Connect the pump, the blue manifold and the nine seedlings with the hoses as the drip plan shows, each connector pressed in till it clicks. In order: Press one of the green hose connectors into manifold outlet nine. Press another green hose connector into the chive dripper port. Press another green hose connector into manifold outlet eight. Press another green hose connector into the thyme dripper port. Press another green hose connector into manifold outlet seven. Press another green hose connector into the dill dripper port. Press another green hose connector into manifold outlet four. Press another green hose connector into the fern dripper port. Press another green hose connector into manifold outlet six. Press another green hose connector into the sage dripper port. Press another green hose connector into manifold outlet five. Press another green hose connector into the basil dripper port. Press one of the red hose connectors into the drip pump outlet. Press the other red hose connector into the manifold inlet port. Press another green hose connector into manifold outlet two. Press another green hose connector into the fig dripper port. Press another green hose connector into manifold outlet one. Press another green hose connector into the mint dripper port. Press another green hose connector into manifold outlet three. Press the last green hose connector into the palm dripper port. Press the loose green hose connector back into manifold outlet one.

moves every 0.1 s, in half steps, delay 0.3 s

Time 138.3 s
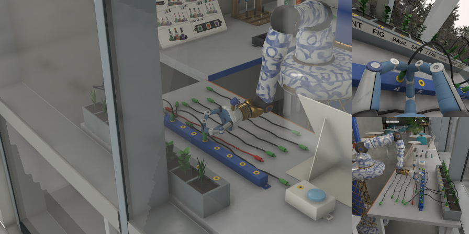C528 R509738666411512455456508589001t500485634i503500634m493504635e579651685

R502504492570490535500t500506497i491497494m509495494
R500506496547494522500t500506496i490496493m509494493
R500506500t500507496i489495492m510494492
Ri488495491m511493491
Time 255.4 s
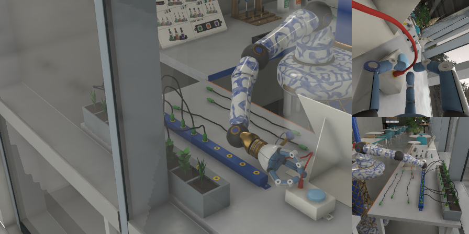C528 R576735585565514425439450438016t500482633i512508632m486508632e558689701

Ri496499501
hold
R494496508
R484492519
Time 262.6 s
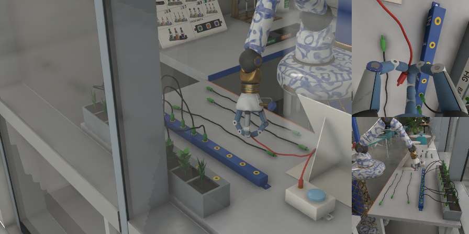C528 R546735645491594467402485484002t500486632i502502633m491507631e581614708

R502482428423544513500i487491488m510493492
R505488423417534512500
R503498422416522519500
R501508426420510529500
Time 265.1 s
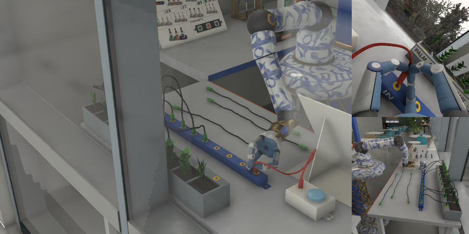C528 R544738608442518421419484556002t500486632i501503633m491507632e562657697

R513504524491500487500i487490487m510492491
R510506520492500490500
R507506514494500493500
R503506508t500510494
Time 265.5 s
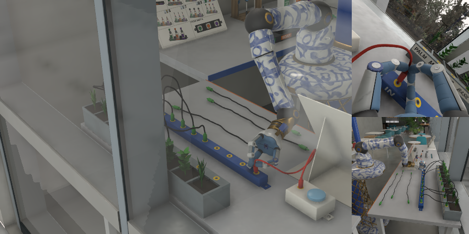C528 R545738610443519420418491556002t500487633i501503634m492507632e560657698

hold
hold
hold
hold
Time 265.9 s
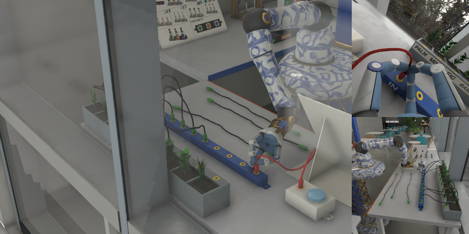C528 R546738612444519419418497557002t500487632i501503633m491507632e559657700

hold
R500504500513496524500i487491488m510493492
R503504499527490547500t500509495i488491489
R503504499531488561500t500507496i490493491m507495494
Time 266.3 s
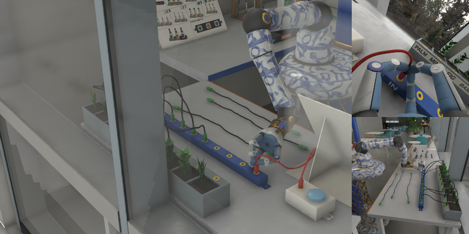C528 R546738612444519419418497556002t500487632i501503633m491507632e559657700

R501506498529490557500t500504498i494495495m503497497
R498506499520494538500
hold
hold
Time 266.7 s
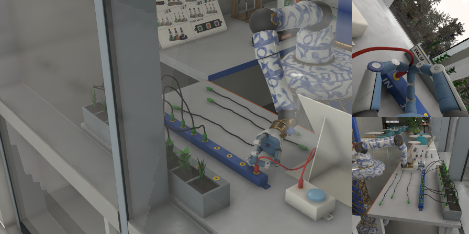C528 R546738612444514418421462548002t500487632i501503634m491507632e563656695

R499506502
hold
hold
R501504507
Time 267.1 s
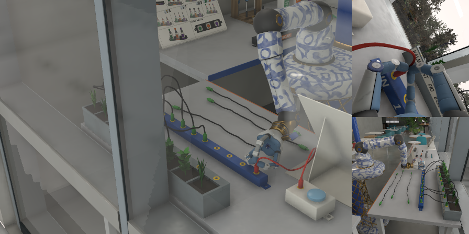C528 R546738612444513418425451544003t500487633i501504634m490507632e567655692

R501504512
R500506509
R500512504
R499518502
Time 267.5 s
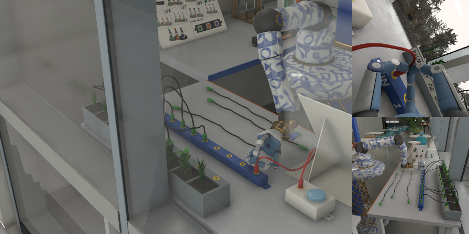C528 R547738612444513418425451544003t500487633i501504634m490507632e567655692

R498522504
R498522504i494493494
R498522504t500505497i493492493m505496496
Ri492492493m506496496
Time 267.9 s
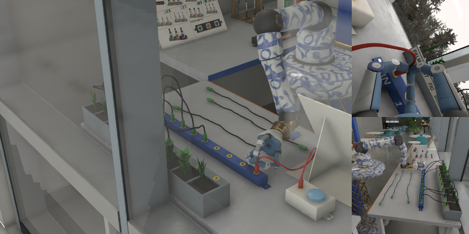C528 R547739613444512418425451544003t500487633i502504634m490506632e566656692

Rt500506496i491491492m507496495
R498514504i490491491
Rt500507495i489490490m508495494
R498512504m509495494
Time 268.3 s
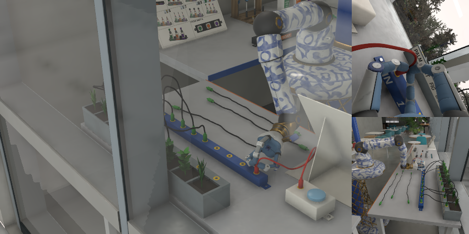C528 R547740613444512418425451544004t500487633i502505634m490506632e566657692

R498506504t500504496i495494493m506497496
R498498504t500503498i502498496m503499498
R498492504t500496499i512504498m495503500
R500490504t500489501i519507499m490506501
R501490503t500485499i523509499m488507501
Rt500488500i519508500
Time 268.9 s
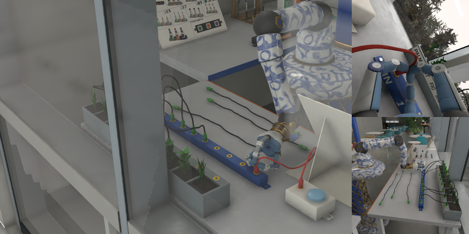C528 R547740613444513418425451544004t500487633i503505634m490505632e566657692

Rt500496499i507503500m495503500
Rt500501500i499500501
hold
hold
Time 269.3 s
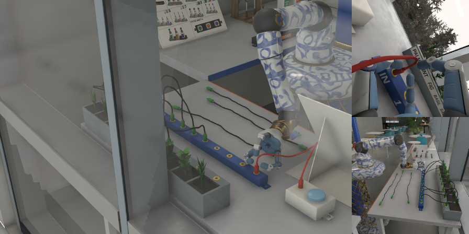C528 R547738613444513418425450544035t500473633i524513632m480511632e566655693

R508496512
R517490525
R527486541
R531484556501500498500
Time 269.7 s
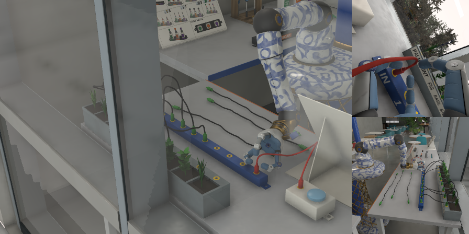C528 R547738613444513418425450544036t500474633i523513633m478513633e566655693

R514472575503504484500
R495458583506508468500
R493462567507514446500
R502476543508520431500
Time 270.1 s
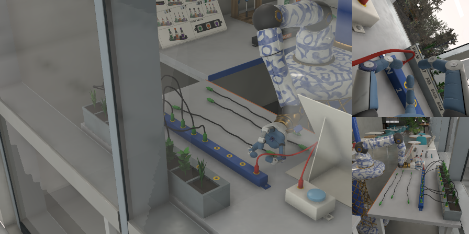C528 R552736621444514418425451543036t500474633i523513633m478513633e566651694

R508488526507528424500
R510492520505536423500
R511494518504542425500
R509496518506544430500
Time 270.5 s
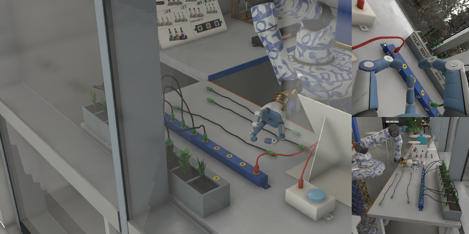C528 R552730635446537424416476549036t500474633i523513633m478513633e562634708

R508500517509550434500
R508500517511554437500
R509502515512558440500
R509504515514560445500
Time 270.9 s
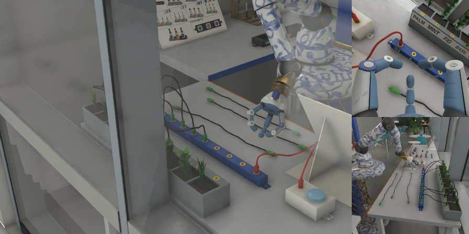C528 R554730639454565440432517571036t500474633i523513633m478513633e564622719

R505506513516564450500e506500492
R506508511519566454500e478524496
R507514514522568457500e464542492
R508516512524570463500e466546482
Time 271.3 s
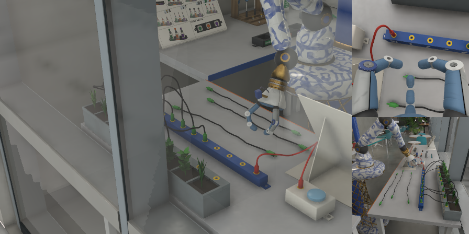C528 R556731643467586462477531592036t500474633i523513633m478513633e570615720

R508520512523574469500
R508524512521576474500
R509532513516576485500
R509540513510572492500
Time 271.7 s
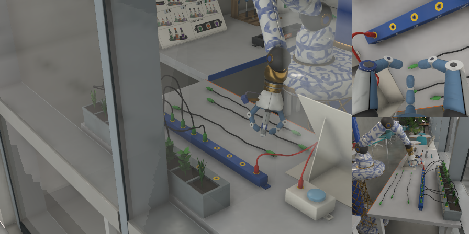C528 R558733646483598487531518593036t500474633i523513633m478513633e565621718

R509544509505548498500
R505542503502522501500
R504526500500506500500
hold
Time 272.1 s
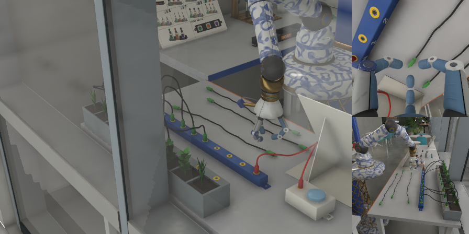C528 R560740649495600504576501565036t500474633i523513633m478513633e564628712

hold
hold
hold
R507524519500490500500t500501500i499499500m501500500
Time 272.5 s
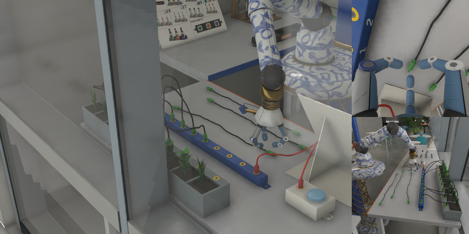C528 R561746650496600505583501556036t500474633i523513633m478513633e564631709

R515546534500482500500t500504498i496497498m504498498
R513550528t500503500i498499500m502499500
R506538511t500502499i498499499m502499499
R499528502t500504499i495497498m505497498
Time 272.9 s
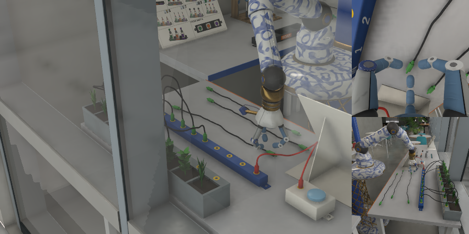C528 R562749652495600505580501560035t500474633i522513632m478513633e563631709

R498520499t500503501i497498501m503498501
Rt500503501i497498501m503498501
R498506499t500502502i497499502m501499503
Rt500502501i496498500m502499502
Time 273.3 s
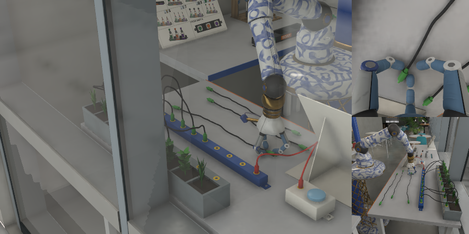C528 R563757654495600505578501563025t500479631i518510631m483510630e562634707

R496508500t500503501m502498502
R496508500t500503501i496498500m502498502
R496508500t500503501i497498501m502498502
Rt500500501i497498501m497501502
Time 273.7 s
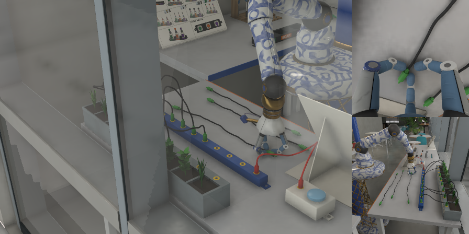C528 R563757654495600504578501563018t500482632i514509632m486509631e562635707

R497508501t500497501i497498501
R496508498i496497501m497501502
hold
Ri497498501
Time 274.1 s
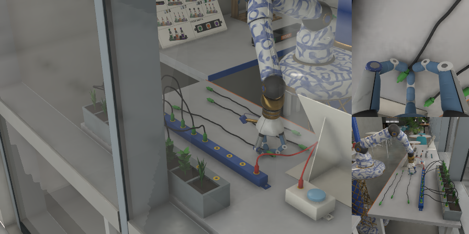C528 R563757653495600504578501563012t500485631i511507632m488508631e562635707

Ri497498501m497500502
Ri497498501
Ri497498501
Ri497498501
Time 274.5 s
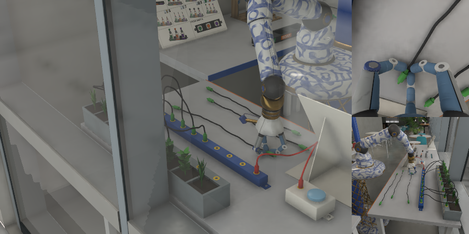C528 R562757653495600505578501563010t500483631i507504632m488509630e562635707

Ri497498501
Ri497498501
Ri497498501
Rt500503500i497498498m502498500
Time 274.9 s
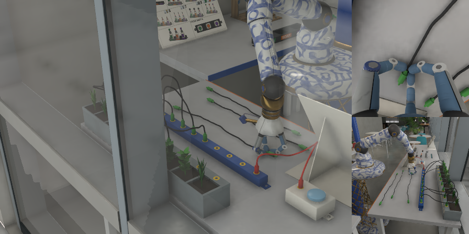C528 R562757653495600505578501563008t500483631i503502631m487509630e562635707

Rt500507497i494496494m506495496
Rt500509496i490494491m510493494
hold
Rt500508497
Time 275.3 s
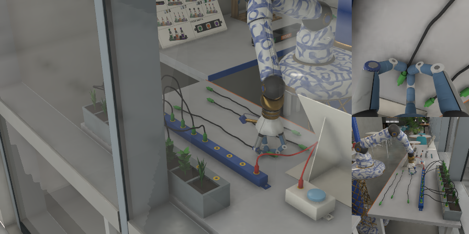C528 R562757653495600504578501563006t500483631i501501631m487509630e562635707

R502500501
R502498501
R500492500t500508496m508495495
R500486500t500508496i489493491
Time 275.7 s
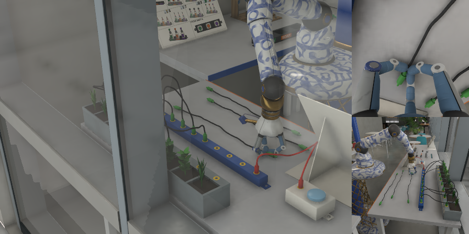C528 R562757653495600504578501563002t500485630i501502630m491506629e562636707

R500478500t500507497i491494493m506496496
R499472502500498500500t500504498i494495496m502498498
R496464500500496500500i495496497m502498499
R489454495500486500500t500504498
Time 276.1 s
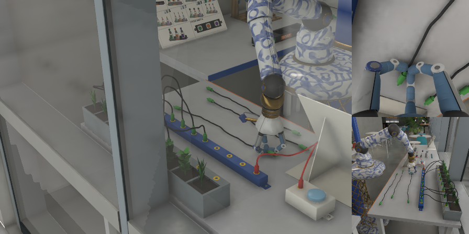C528 R562755653495600505578501563002t500486631i501502631m491506630e562635707

R476444489498462504500
R465440486497438512500i494495496
R460448486493428525500t500506497i493495494m504497497
R461456484490430537500t500507496i492494493m506496496
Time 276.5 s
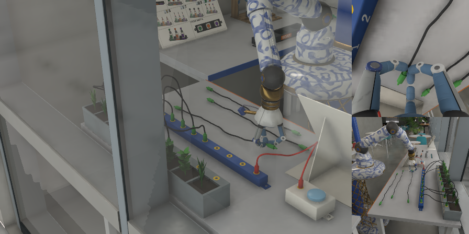C528 R561748653495600504575501566003t500485632i501502632m490507631e563630710

R461466484489434548500t500508495i491493492m507495495
R461472484489438557500t500509495i490493491m508495495e553456491
R461476484494442561500t500510494i488492489m509494493e549470481
R461478484499446564500m510494493e535490472
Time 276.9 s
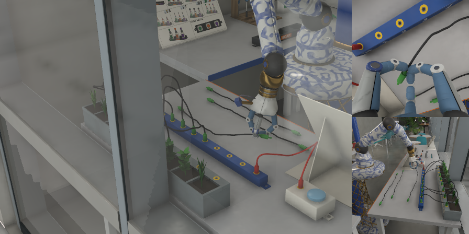C528 R552736649475596491529516594003t500486633i501502633m490506631e565622715

R459482483506450569500i487491489e521508464
R458488481509456572500t500510494
R459494479507464576500
R457498478503472579500
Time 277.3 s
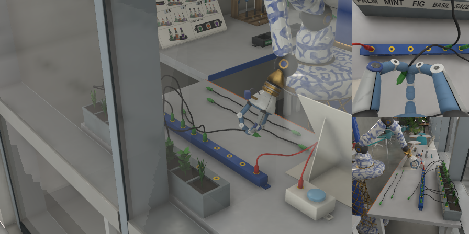C528 R542731645444578473480520596002t500486633i501502632m490506631e574616712

R455506479493484578500t500511493i487491488m511494492
R458516481483494569500
R470526484484498548500
R482530492490500526500
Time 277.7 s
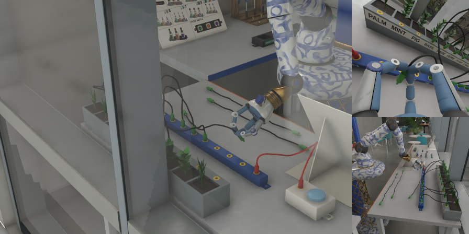C528 R533728641419542459454496588001t500486633i500502633m490505631e576625701

R492520498
Rt500509495i489492491m509495494
Rt500506497i493495495m505497497
Ri494495495
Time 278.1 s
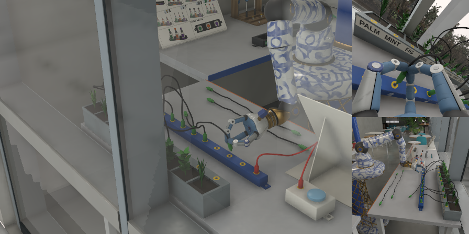C528 R527733638411514456455490589001t500487633i500502633m490505631e575645689

hold
hold
R502506501
R503510499
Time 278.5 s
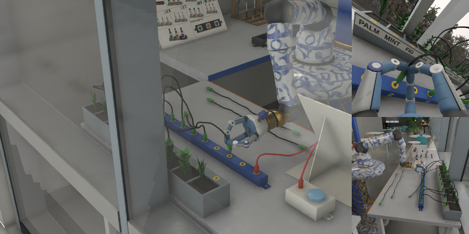C528 R527733638411514456455490589002t500486634i500502633m490506632e575646689

R499512497
R494512499
R490514502
R490514502
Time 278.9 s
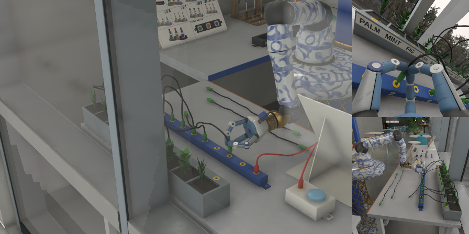C528 R527734638411514456455490589002t500486634i500502633m490506632e575647688

R493510501
R496510500
R501508503498500499500i493494493m506497496
R506506505497500497500t500508495i492494492m507496495
